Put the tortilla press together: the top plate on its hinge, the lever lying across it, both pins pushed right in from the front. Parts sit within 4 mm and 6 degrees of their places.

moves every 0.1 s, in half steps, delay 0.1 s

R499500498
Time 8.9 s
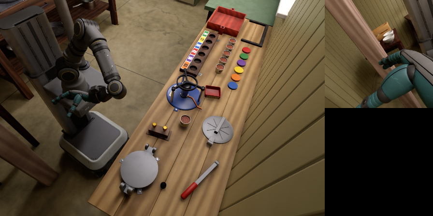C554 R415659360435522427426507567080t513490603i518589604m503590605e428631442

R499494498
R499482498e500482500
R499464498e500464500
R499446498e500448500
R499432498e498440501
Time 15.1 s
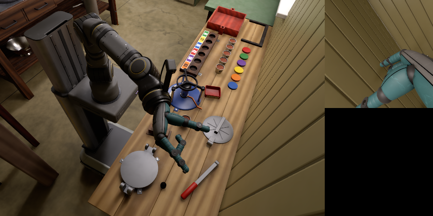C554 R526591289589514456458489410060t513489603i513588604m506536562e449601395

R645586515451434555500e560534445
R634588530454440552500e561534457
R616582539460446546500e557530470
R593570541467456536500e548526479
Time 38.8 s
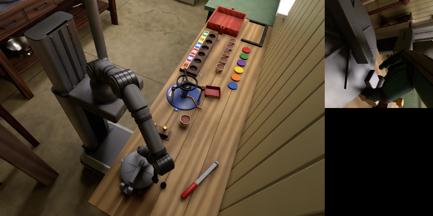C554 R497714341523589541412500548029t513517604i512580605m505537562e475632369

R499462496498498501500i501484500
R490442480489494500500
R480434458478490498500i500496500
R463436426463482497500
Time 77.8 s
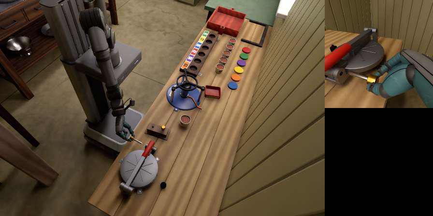C554 R477714358563571468455500411005t513527605i513553606m505538553e440614432

hold
hold
R502500499
hold
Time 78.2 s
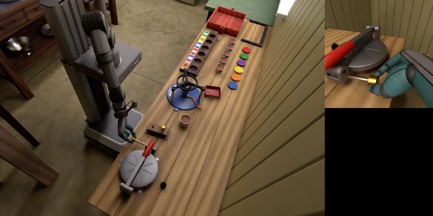C554 R479715357563571468455500411005t511527604i513553606m505538553e442616430

Rt504520492
hold
hold
hold
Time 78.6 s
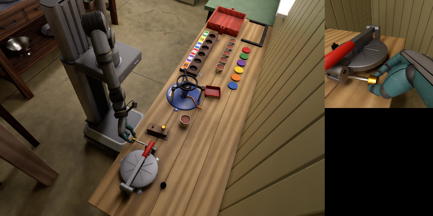C554 R479715357563571468455500411006t511527604i513552605m505538553e442616430

R502498499
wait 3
R504500499499506496500t505521492
R507500497497512493500
R511500496497514493500
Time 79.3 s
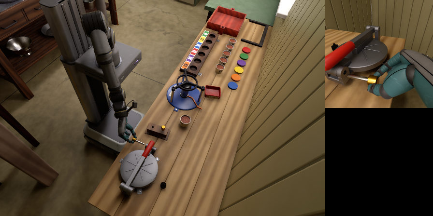C554 R479715357563570467454500411006t512527604i513552605m505538553e442616430

R511500496497514493500
R513500495
R513500495
hold
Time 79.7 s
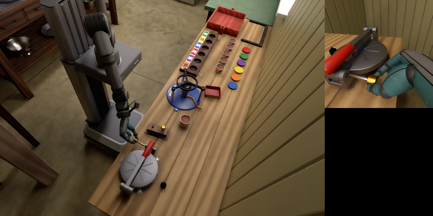C554 R481715356563568462448501415006t513526604i513552605m505538553e444617429

hold
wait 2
R502500499
R499500503501498502500
R503500501501494504500
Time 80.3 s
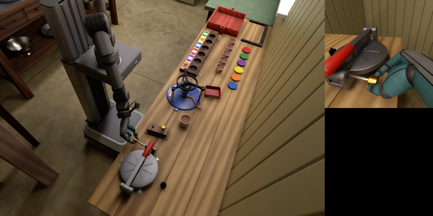C554 R481715356563567461447501415006t512527604i513552605m505538553e445617429

R507498497502490506500
R511498496
R514498492501494504500
R515500494
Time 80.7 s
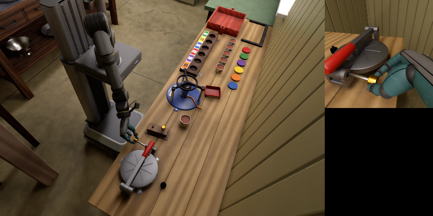C554 R481715356563569464450500413006t512527604i513552605m505538553e445617430

hold
hold
hold
R508500499
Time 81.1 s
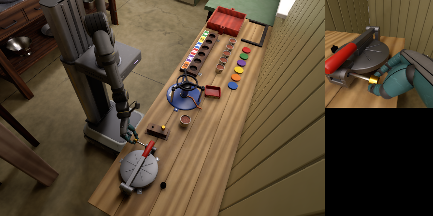C554 R482715355562570465451500413006t511527604i513553605m505538553e445617430

R504500500501496502500
R506500500501492504500
R511500496502490506500
R517498494502490506500
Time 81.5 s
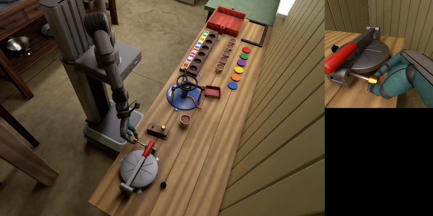C554 R481715356562570466452500412006t512527604i513553605m505538553e445616430

R521498492
hold
Rt506521493i504479492
hold
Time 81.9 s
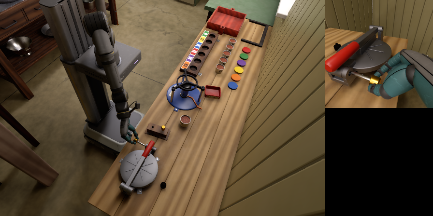C554 R482715355562572469455500411006t511527604i513553605m505538553e445616430

hold
hold
hold
R500500500t506519492i499481491
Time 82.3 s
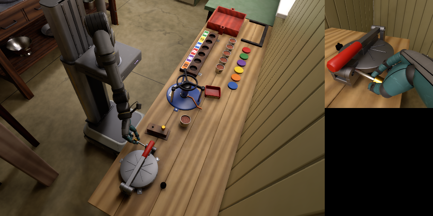C554 R483715355562572469455500411002t512529604i518550605m505538553e445616430

R497500503
R493500503501496504500
R491500504503494507500t505516494i501485494
R494498502507490512500t503510497i501492497
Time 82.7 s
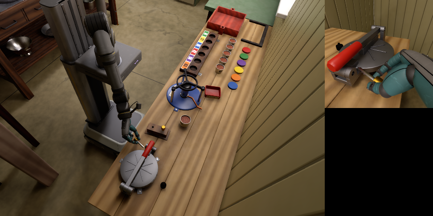C554 R483715355562572469456500410002t515529604i513550605m505538553e445616430

R499498503508488516500t497504499
R504498500508486516500t496504499i500497499
R504498499508488514500t495496502i499505503m500499509
R504498499506492510500t497499502i499503503
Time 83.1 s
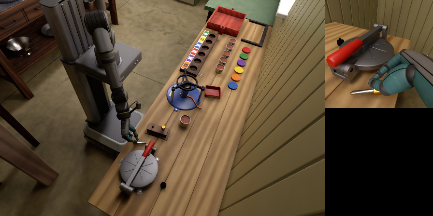C554 R483715356558578476461500408000t516535603i514544603m505538553e445615431

Ri500500502
Rt500503501i501495500
R500500500t500503499i501494498
Rt501512496i502487495m500500499
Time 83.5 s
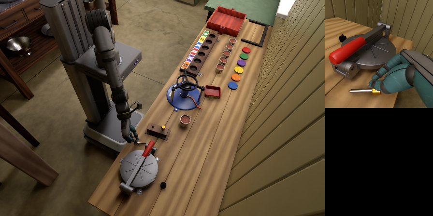C554 R483715356555581480464501407000t513534605i514546606m505537562e446615432

Rt502517493i503484493m500500497
Rt501510497i502491497
R498500501490498495500t501504498i501496498m500500499
R496500501479494489500t500491500i499508501m500500502
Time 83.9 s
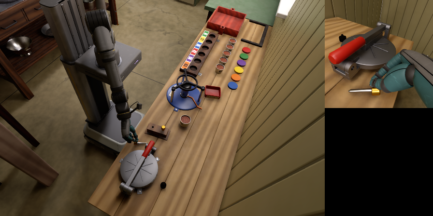C554 R483715356555581480464501407000t513536604i514543605m505537559e446615432

R490500502462490480500t500481500i498518500m500500503
R488498502449486474500t500481500i499519500
R486498503443482468500i499513500
R489496504441478465500
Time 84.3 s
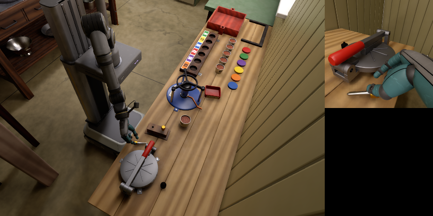C554 R481715355562573470468489406013t513521604i513558606m505537562e441617428

R486496503452472469500
R484492502465468477500
R483490500490464491500
R481488496515466505500t500501500i500499499
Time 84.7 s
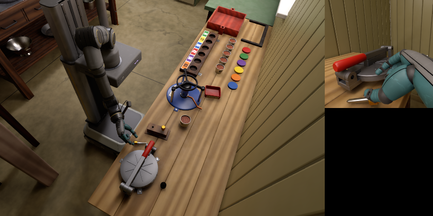C554 R480713355576552462476468408022t513515604i513564606m505537562e435627420

R485488495538468522500
R486486492552474534500
R489488494551480538500
R489488494544486537500
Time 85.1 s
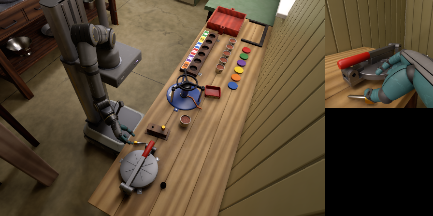C554 R478712356578560483495479402021t513516604i513562605m505537562e432622424

R492492495530492527500
hold
R497498497
hold
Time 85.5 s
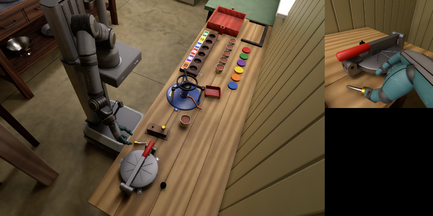C554 R476711356568573501503499400020t513516604i513562605m505537562e432617428

hold
hold
R506512500502500499500t500499500i500501500
R513526501
R520542501
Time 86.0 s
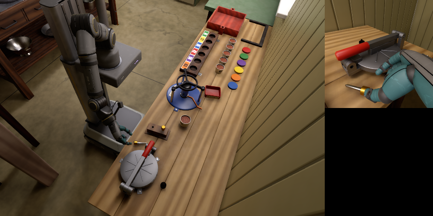C554 R476711355567574502503500400021t513516604i513563605m505537562e432617428

R522552502
R522552502
R520546501499498498500
R513532499
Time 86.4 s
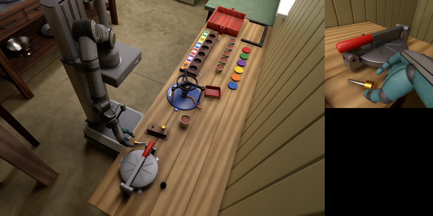C554 R479718356568574503503501400022t513516604i513563605m505537562e434622424

hold
R504506500500500500500
hold
hold
